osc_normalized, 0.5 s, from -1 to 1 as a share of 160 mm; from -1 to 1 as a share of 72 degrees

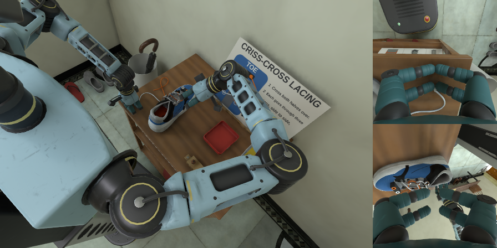R 431 -65 186, -33 50 -80, -93 0 38, 14, tips 19 -15 109, 19 15 109, -19 15 109, -19 -15 109. L 332 159 -1, -2 0 -100, 15 99 0, 0, tips 19 7 109, 19 -7 108, -19 -8 109, -19 9 109. Base. Camera 87 -280 820, 38 21 -90, 63 -77 9

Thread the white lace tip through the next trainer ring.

[0.000, 0.000, 0.000, 0.000, 0.000, 0.000, 0.76, 0.000, 0.000, 0.000, 0.000, 0.000, 0.000, 0.000, 0.000, 0.000, 0.000, 0.000, 0.000, 0.000, 0.000, 0.000, 0.000, 0.000, 0.000, 0.98, 0.000, 0.027, 0.006, 0.000, -0.026, 0.002, 0.000, -0.027, 0.002, 0.000, 0.026, 0.001, 0.000, 0.000, 0.000]
